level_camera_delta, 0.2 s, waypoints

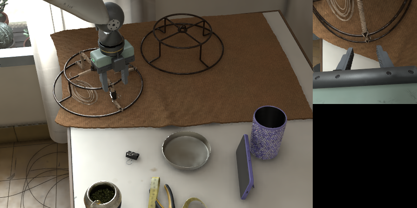R -129 980 1107, 0 100 0, 86 0 50, 51. Camera 1090, -1 69 72, 100 1 0

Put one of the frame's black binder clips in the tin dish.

R500503501500500500500
